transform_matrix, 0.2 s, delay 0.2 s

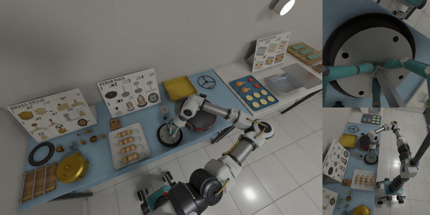R 402 -273 52, 7 32 -95, 17 93 32, 24, tips 0 -12 197, 19 12 199, -17 10 199. Base. Camera 138 -46 930, 46 -26 -85, -50 -86 0
matrix: -0.983 0.169 0.066 0.402 0.181 0.931 0.316 -0.273 -0.008 0.323 -0.946 0.052; gripper: 0.024; thumb: 0.000 -0.012 0.197; index: 0.019 0.012 0.199; middle: -0.017 0.010 0.199
base: 0.000 0.000 0.000

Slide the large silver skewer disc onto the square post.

matrix: -0.983 0.170 0.064 0.401 0.181 0.931 0.316 -0.276 -0.006 0.323 -0.946 0.059; gripper: 0.037; thumb: 0.000 -0.031 0.200; index: 0.020 0.012 0.200; middle: -0.020 0.011 0.199
